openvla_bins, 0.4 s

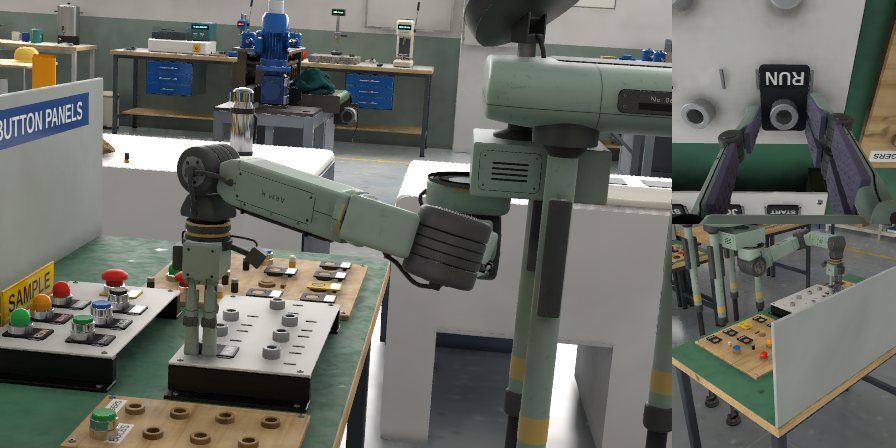R -189 163 1505, -5 98 20, -11 20 -97, 43. Base. Camera 532, 6 -98 -20

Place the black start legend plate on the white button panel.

128 128 128 128 128 128 115 128 128 128
